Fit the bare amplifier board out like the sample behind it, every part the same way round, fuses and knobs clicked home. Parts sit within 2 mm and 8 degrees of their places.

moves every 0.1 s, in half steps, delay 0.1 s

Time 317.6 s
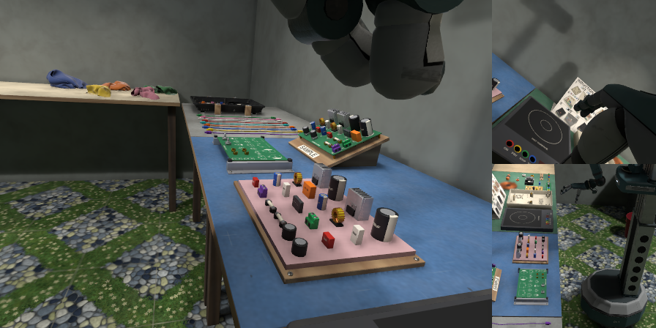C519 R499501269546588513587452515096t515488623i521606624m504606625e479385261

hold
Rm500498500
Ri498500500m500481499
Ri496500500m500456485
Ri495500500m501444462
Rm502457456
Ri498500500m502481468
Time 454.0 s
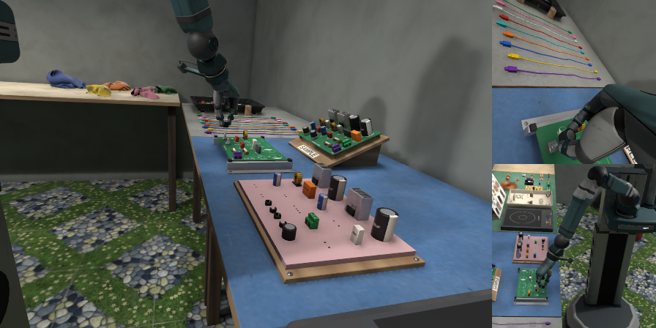C519 R491537462499600503563498577005t515533625i515564625m507544566e447412396

R500518500
R500510500
hold
hold
R501504497
R501506496
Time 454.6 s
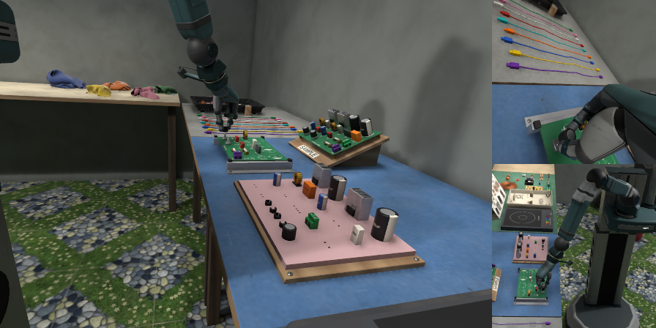C519 R491540462499600503563498577005t515533625i515564625m507544566e447414397

R501506496
R499504498
R500504500
R501504502
hold
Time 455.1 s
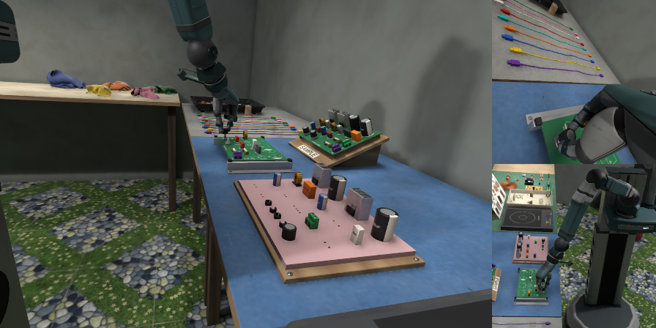C519 R491541462499600503563498577005t515533625i515564625m507544566e448415397

hold
hold
R499502498t501509497i502490497m500501499
R500504500t501512496i502487496
R500506500m500501498
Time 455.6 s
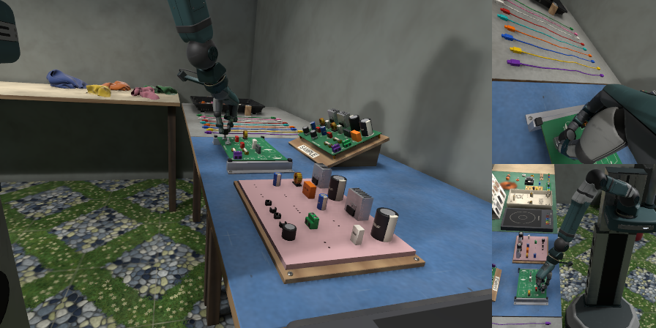C519 R491542462499600503563498577005t515534624i515563625m507544565e448415398

R500506500t501512496i502487496
R500506500m500500498
R500506500t501509497i502490497m500500499
Rt500503499i500497499m500500501
Rt500499500i500501500m500500501
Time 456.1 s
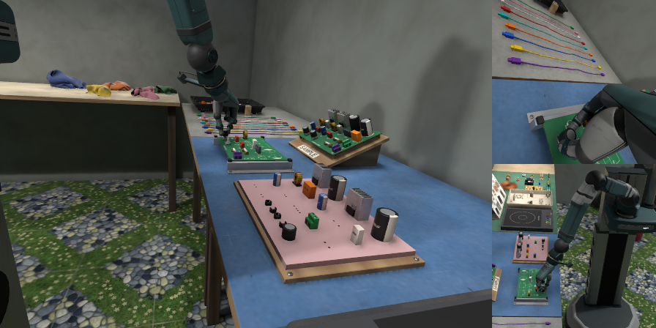C519 R491543462499600503563498577005t515533624i516563625m507545563e448416398

Rt500497500i499503500
Rt500496500i500504500
hold
Rt500496500i500501500m500499503
Rm500499506
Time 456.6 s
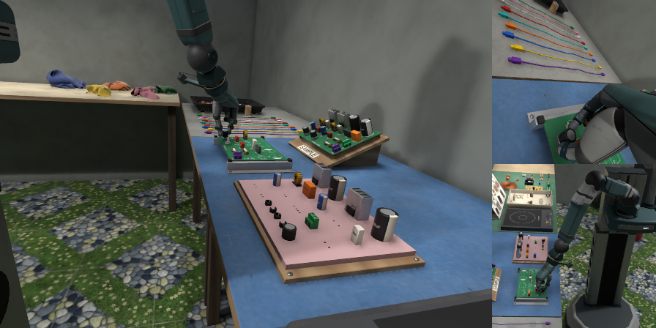C519 R491543462499600503563498577011t515529624i515567625m507545564e448416398

R499498498m499499507
R499492498m499500506
R500484500m499500504
R501478502497498499500m500500502
R501476502497496499500m500500502
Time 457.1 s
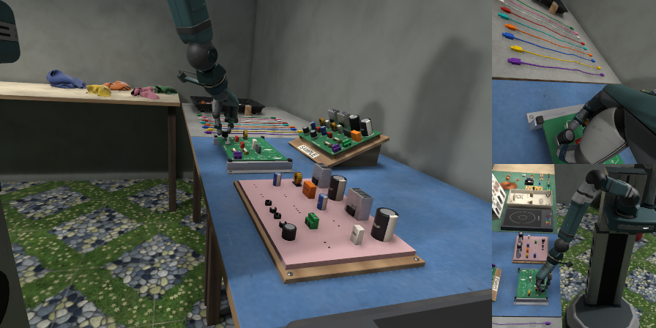C519 R491541461499600503563498577013t514527624i515567625m506543573e447414397

R501484502495494497500
R501494502496494499500
hold
hold
hold
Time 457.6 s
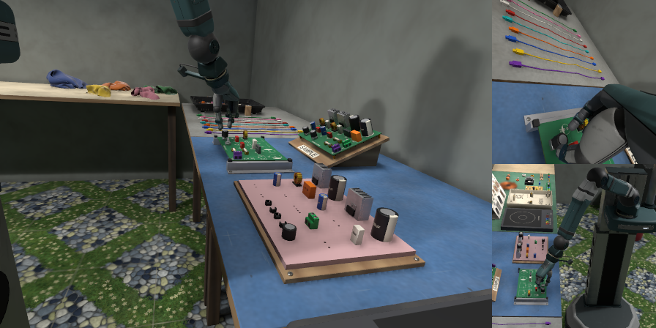C519 R491538462500600500560500580013t514527624i515567625m506543574e447413397

Rt501504500i500496500
hold
Rt501504500
Rt500504500i500496500
Ri500496500
Rt500503500i500496500
Rt500503500i501496500
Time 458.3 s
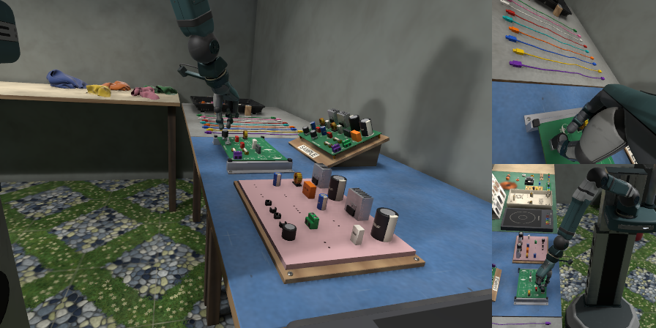C519 R491538462500600500560500580005t515533624i515562625m506543574e447413397

Rt500503500i501496500
Rt500504500i501496500
Rt500504500i500496500
Rt500504500i500496500
Rt500504500i500496500
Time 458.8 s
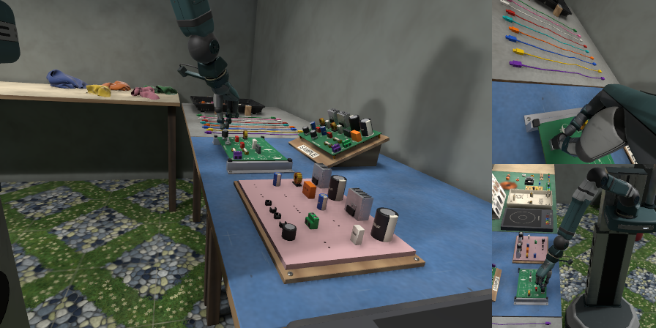C519 R491538462500600500560500580000t515538624i516555625m506543574e447413397

Rt500504500i501496500
Rt499504500i500497500
R500504500t500504499i501495499
R500510500t501509497i502489496m500500497
R500512500t501505498i501494498
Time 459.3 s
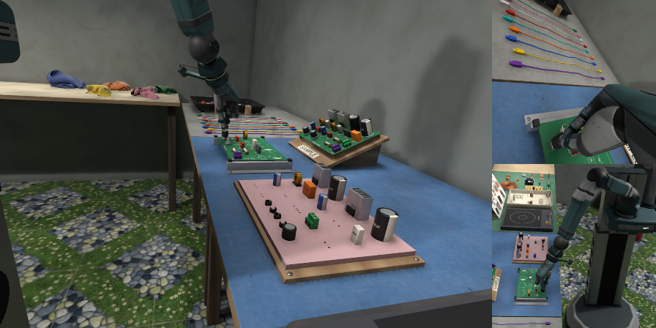C519 R491539462500600500560500580000t515541625i516553626m506543574e447413397

R500512500m500500497
R499514498m500500497
R499518498t501508498i501493498
R499520498
R499524498
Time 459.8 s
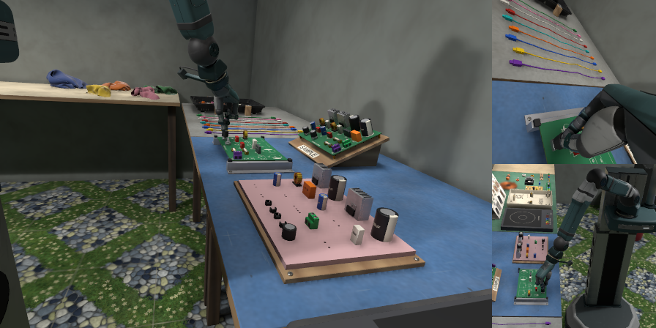C519 R491540462500600501560499580000t515540624i517551625m506543569e447415398

R499528498t501509497i501492497m500501499
R499532498t501511497i501492497m500501498
Rt501512496i501491496m500500497
R499532496t502514495i502491496m500500497
Rt502515495i502490496
